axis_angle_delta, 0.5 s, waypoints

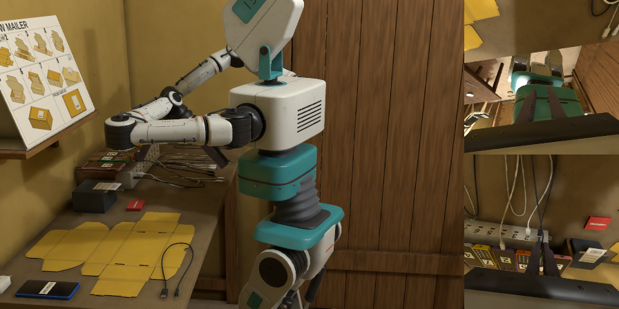R 558 95 119, 43 21 -88, -44 90 0, 8. L 200 84 159, -58 -29 -76, 45 -89 0, 28. Base. Camera -717 1406 703, 53 -79 -31, -83 -55 -2

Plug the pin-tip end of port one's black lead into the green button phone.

right position: 1.4 1.2 -0.1; rotation: -0.02 -0.03 -1.00 0.5; gripper: 0.0
left position: 0.0 0.0 0.0; rotation: 0.23 -0.03 0.97 0.1
base: 0.0 0.0 0.0
